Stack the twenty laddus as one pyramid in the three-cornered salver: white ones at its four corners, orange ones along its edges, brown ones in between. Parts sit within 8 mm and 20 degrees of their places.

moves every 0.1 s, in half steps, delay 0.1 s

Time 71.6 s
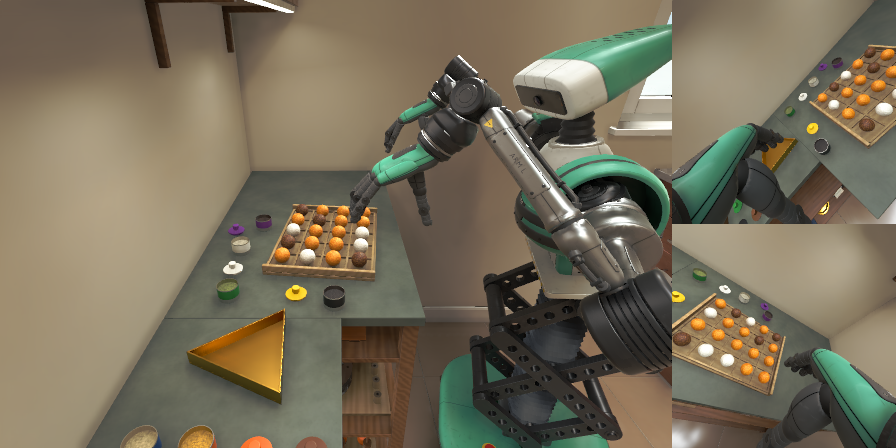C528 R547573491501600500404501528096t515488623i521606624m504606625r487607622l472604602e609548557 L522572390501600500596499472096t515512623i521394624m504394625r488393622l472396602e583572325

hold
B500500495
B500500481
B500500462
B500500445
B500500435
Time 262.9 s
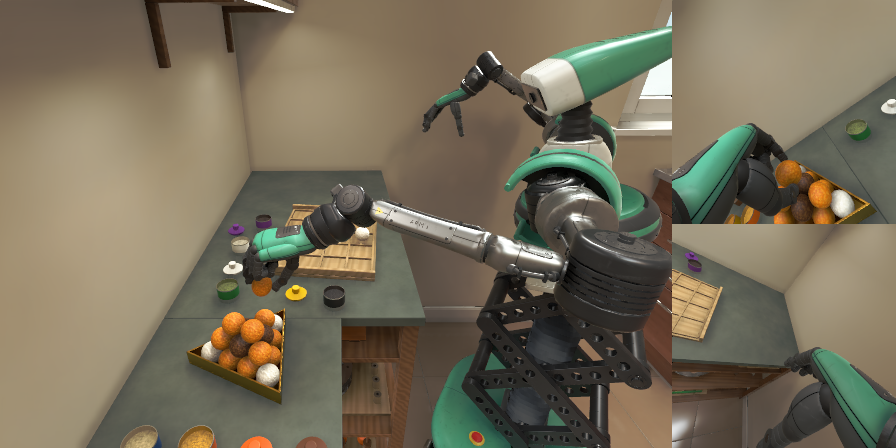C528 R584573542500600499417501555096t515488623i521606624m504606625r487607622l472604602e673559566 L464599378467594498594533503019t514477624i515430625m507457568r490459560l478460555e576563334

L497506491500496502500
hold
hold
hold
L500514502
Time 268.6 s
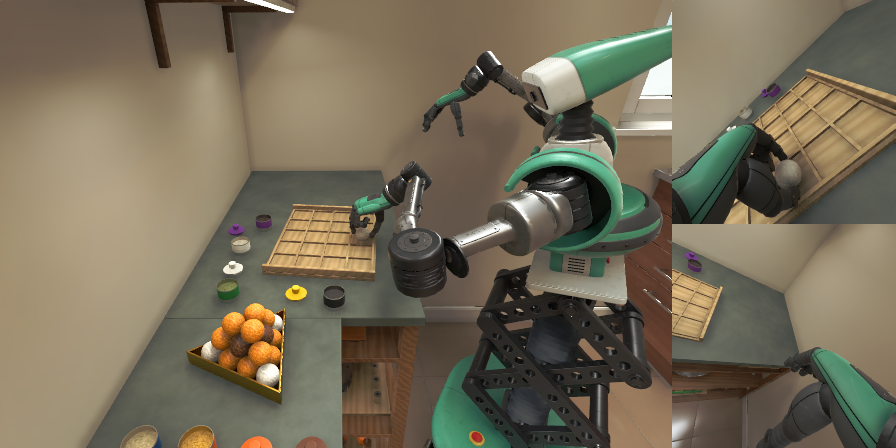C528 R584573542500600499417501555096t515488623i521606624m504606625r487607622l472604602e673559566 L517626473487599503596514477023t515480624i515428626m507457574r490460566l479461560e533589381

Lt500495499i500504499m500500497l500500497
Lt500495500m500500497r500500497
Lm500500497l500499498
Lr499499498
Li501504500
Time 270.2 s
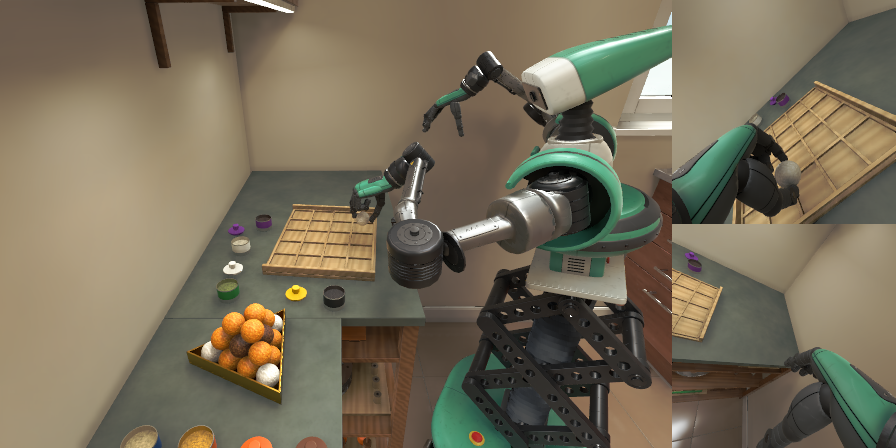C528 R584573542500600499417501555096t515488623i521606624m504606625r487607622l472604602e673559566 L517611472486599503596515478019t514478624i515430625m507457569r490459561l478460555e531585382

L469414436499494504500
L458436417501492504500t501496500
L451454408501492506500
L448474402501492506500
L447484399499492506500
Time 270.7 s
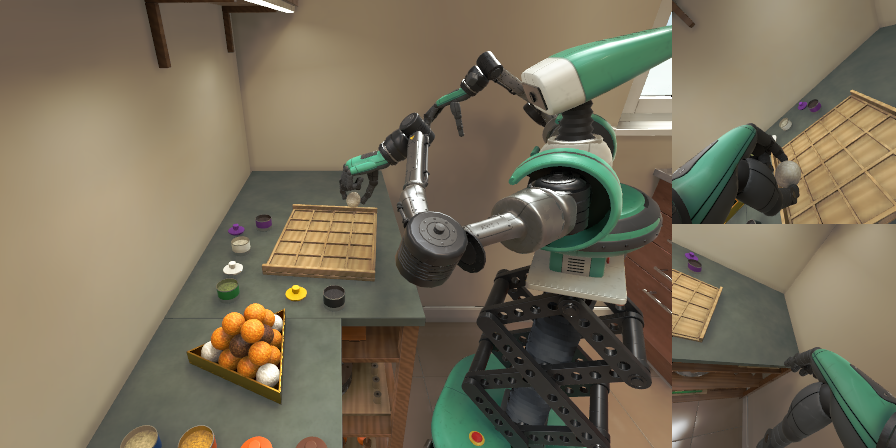C528 R584573542500600499417501555096t515488623i521606624m504606625r487607622l472604602e673559566 L508592456481598503597519484019t514478624i515431625m507457569r490459561l478460555e535577369

L447492399499492506500
L447496399499490506500
L447498399501490506500
L445498399501490508500
L445498399501492508500
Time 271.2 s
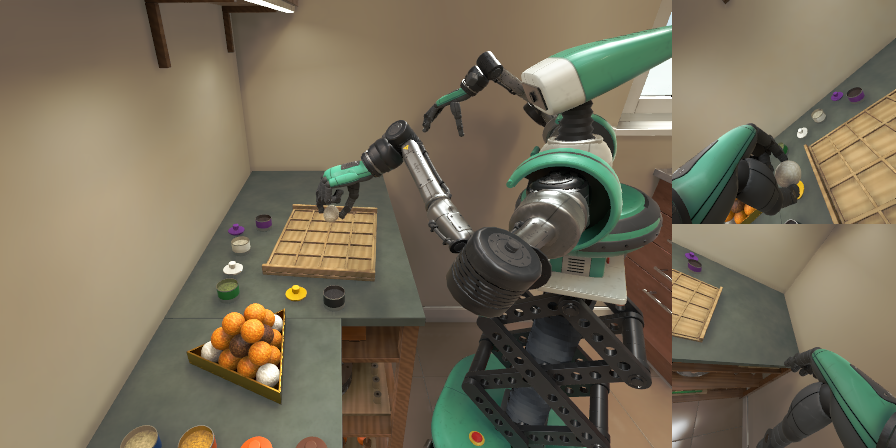C528 R584573542500600499417501555096t515488623i521606624m504606625r487607622l472604602e673559566 L494590431477597501597523491019t515477624i515431625m507457569r490459561l478460555e552572348

L447498399499492506500e565482457
L447498399499492506500
L447498399501490506500
L445500399501490506500
L447500399501492506500
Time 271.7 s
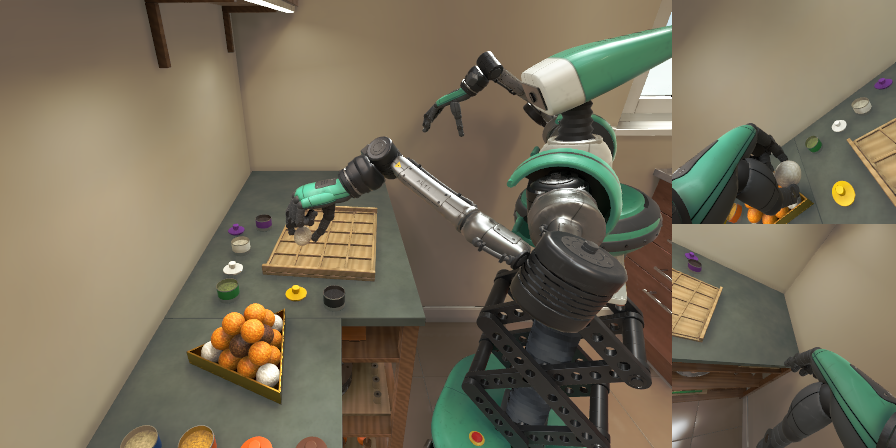C528 R584573542500600499417501555096t515488623i521606624m504606625r487607622l472604602e673559566 L480590406472596499596528498019t515477624i515431625m507457569r490459561l478460555e568567337

L447498399499492506500
L447498399499492506500
L448500404499492506500
L453506410501494504500e511500496
L463510431501496504500e507504497
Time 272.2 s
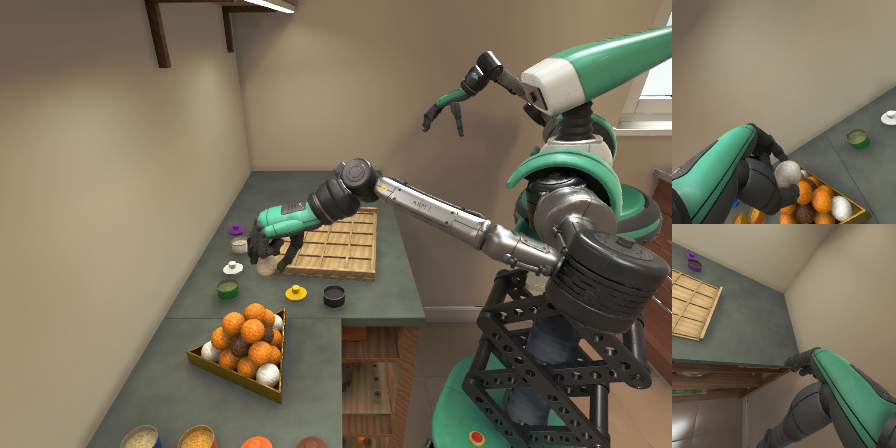C528 R584573542500600499417501555096t515488623i521606624m504606625r487607622l472604602e673559566 L466591381468595498594532505019t515477624i515431625m507457569r490459561l478460555e575564334

L477512455499496504500e502504498
L489508482
L497502495
hold
L502500500
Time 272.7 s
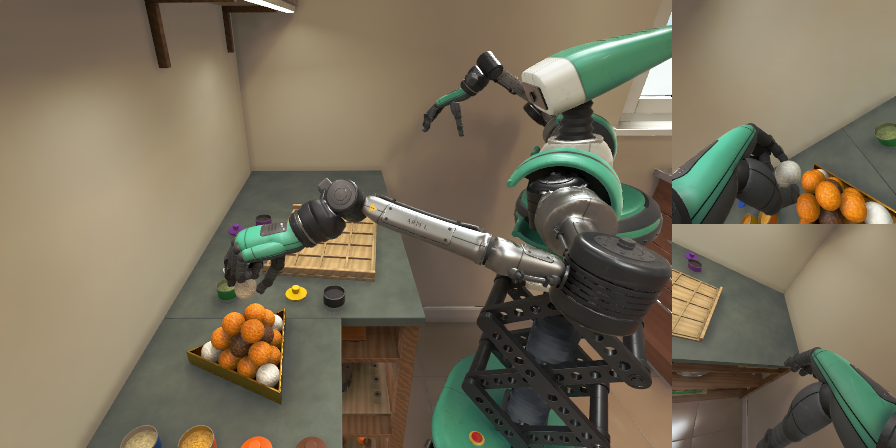C528 R584573542500600499417501555096t515488623i521606624m504606625r487607622l472604602e673559566 L460593370466594497594534507019t515477624i515431625m507457569r490459561l478460555e576565334

hold
hold
L498516500
L496532501
L494544501
L494542501
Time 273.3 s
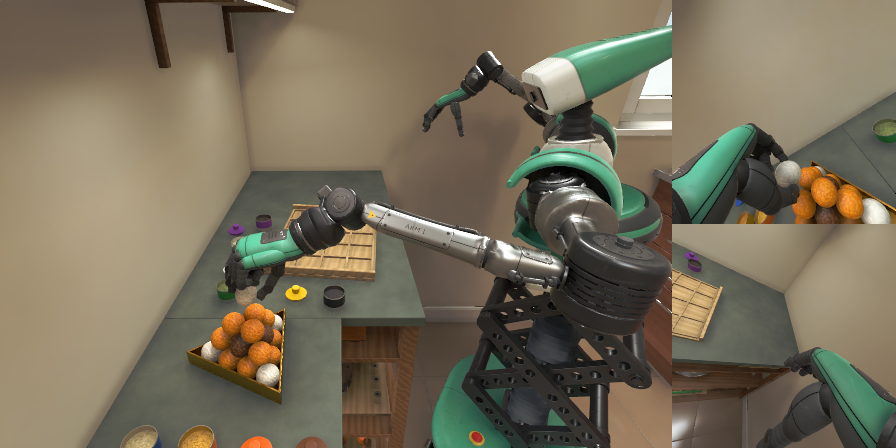C528 R584573542500600499417501555096t515488623i521606624m504606625r487607622l472604602e673559566 L460597371466594497594534507019t515477624i515431625m507457569r490459561l478460555e576565334

L496534499
L496522499
hold
hold
hold
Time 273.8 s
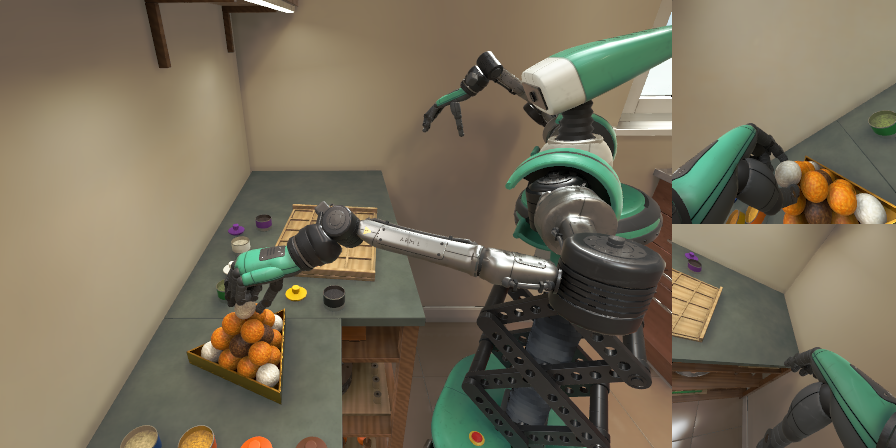C528 R584573542500600499417501555096t515488623i521606624m504606625r487607622l472604602e673559566 L459603371466594497594534507019t515477624i515431625m507457569r490459561l478460555e575565334

Lt500497500i500503500
L500496500t500499500i500501500
L500494500t500501500i500499500
L500492500t500501500i500499500
L502482500t500502500i500498500
L502468498t500503500i500497500m500500501r500500501
L509444494t500506500i500493500m500500502l500500501
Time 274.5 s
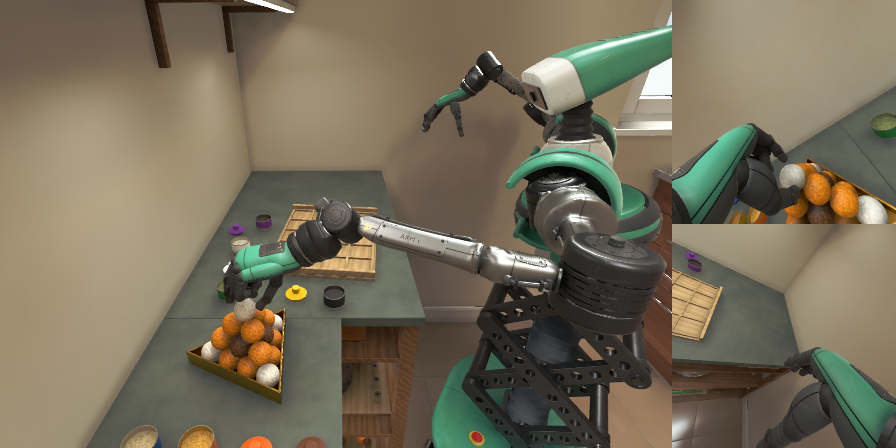C528 R584573542500600499417501555096t515488623i521606624m504606625r487607622l472604602e673559566 L459601371466594497594534508022t514479625i515429626m507457569r490459561l478460555e575565334

L517428487t500511500i500488500m500500503r500500502l500500502
L538426470t500512500i500487500m500500504r500500502
L559436454r500500502l500500502e560492484
L574454438r500500502e585494480
L580470435t501501500r500500502
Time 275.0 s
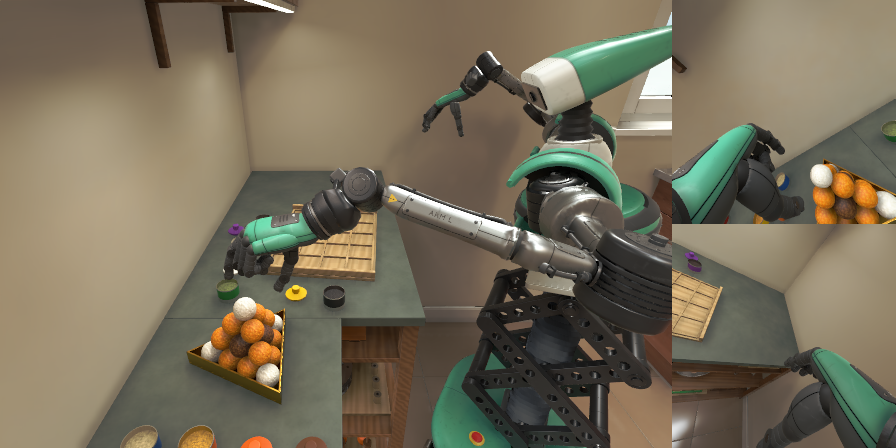C528 R583573542500600499417501555096t515488623i521606624m504606625r487607622l472604602e673559566 L467585363466594497593535508042t514493625i515414626m507457573r490460564l478460558e582563332

L581482433r500500502l501501501
L583486433m500500501
L578490437
L571490441
L553492454
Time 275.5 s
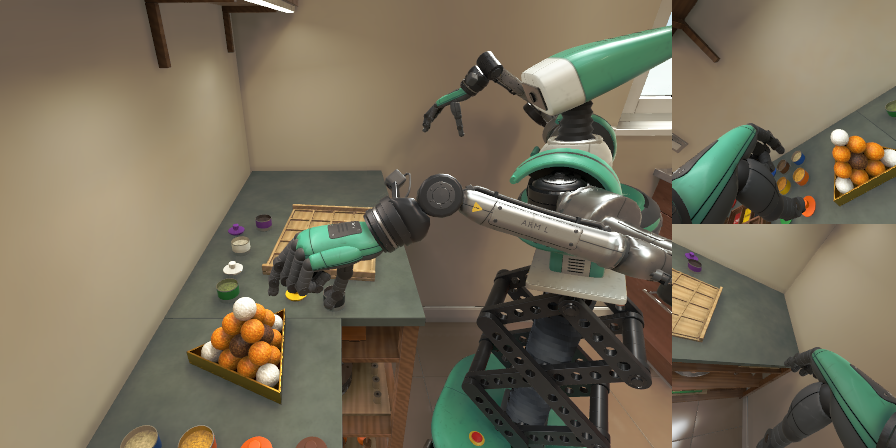C528 R584573542500600499417501555096t515488623i521606624m504606625r487607622l472604602e673559566 L487581347465594497593535508043t515493625i515413626m507457574r490460566l479461559e606562330

L536496470
L517498487
hold
hold
hold
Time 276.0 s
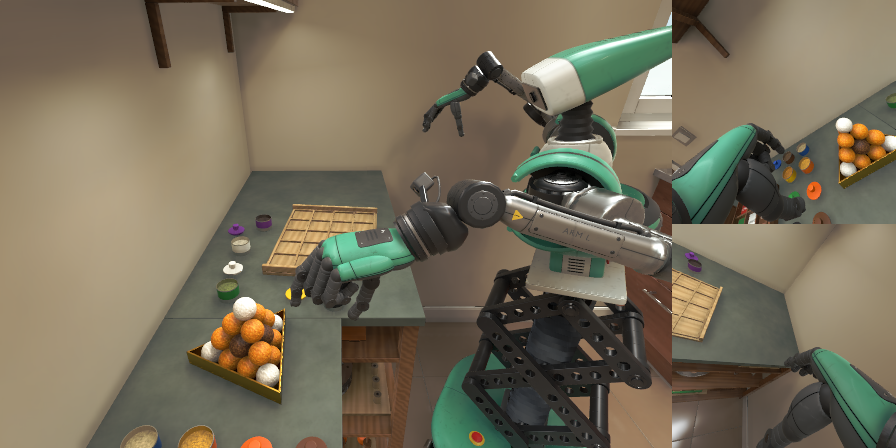C528 R584573542500600499417501555096t515488623i521606624m504606625r487607622l472604602e673559566 L494580342466594497594534508043t515493625i515413626m507457574r490460566l479461559e615564331

hold
hold
hold
hold
hold
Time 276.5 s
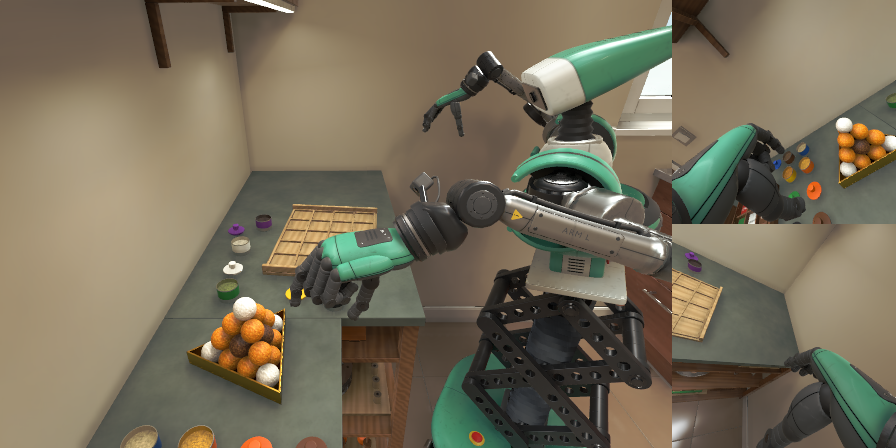C528 R584573542500600499417501555096t515488623i521606624m504606625r487607622l472604602e673559566 L494580342466594497594534508043t515493625i515413626m507457574r490460566l479461559e615563331

hold
hold
hold
hold
hold
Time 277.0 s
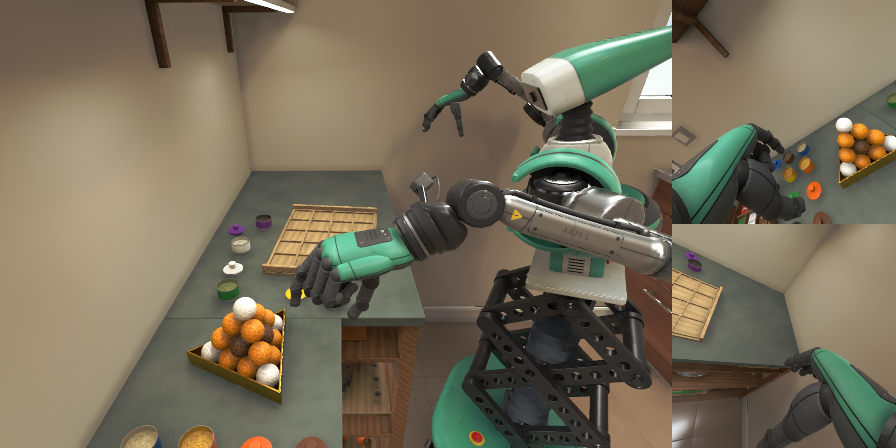C528 R584573542500600499417501555096t515488623i521606624m504606625r487607622l472604602e673559566 L494580342466594497594534508043t515493625i515413626m507457574r490460566l479461559e614563331

done
